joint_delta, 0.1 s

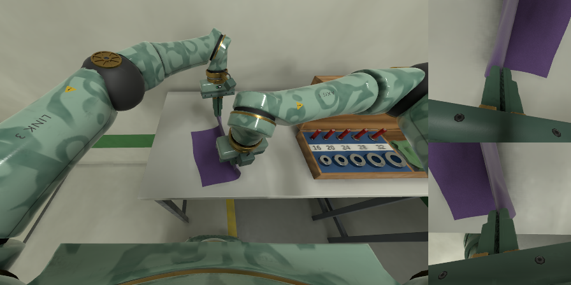R joints 98 26 -95 129 -134 104 57, 353 -61 102, 13 3 -99, 24 -97 0, 2. L joints 100 -8 -105 37 -101 109 -160, 559 -13 102, -21 -4 -98, -22 98 1, 3. Torso joints 313. Base. Head 0 54. Camera 149 0 479, 58 0 -81, 0 -100 0

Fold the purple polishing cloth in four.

R492469496489494503515501 L500556512586499472550501 B500500500 E500500
